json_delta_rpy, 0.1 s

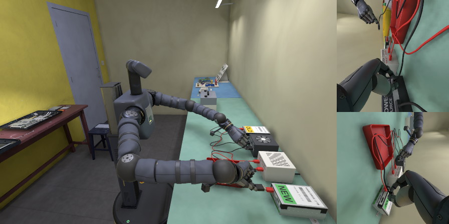R 620 -461 105, 72 -4 -70, 5 100 0, 2, tips 13 34 125, 16 56 126, 7 45 62, -10 44 56, -22 42 51. L 703 -115 49, 73 -7 -68, -3 99 -13, 3, tips 14 -33 124, 17 -56 124, 6 -44 65, -10 -42 58, -22 -41 53. Base. Camera 391 -987 627, -14 92 -37, 99 12 -6

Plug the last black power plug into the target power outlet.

{"right": {"position": {"x": 5.3, "y": 0.5, "z": -7.9}, "rotation": {"roll": 0.0, "pitch": 0.0, "yaw": -0.5}, "grip": 0.00}, "left": {"position": {"x": -0.3, "y": 0.0, "z": -0.3}, "grip": 0.16, "thumb": {"thumb_x": 0.0, "thumb_y": 3.0, "thumb_z": 0.8}, "index": {"index_x": 0.0, "index_y": -2.4, "index_z": -0.1}, "ring": {"ring_x": 0.1, "ring_y": 0.2, "ring_z": 3.3}, "little": {"little_x": -0.4, "little_y": 0.7, "little_z": 2.8}}}
